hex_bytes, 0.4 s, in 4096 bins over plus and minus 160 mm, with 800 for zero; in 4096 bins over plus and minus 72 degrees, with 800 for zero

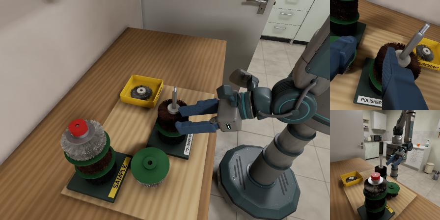R 57 391 348, -84 47 26, 29 -2 96, 43. Camera 1443, 1 74 67, 100 -1 0

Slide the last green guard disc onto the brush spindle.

6CA4ADA487D97FE81A84B
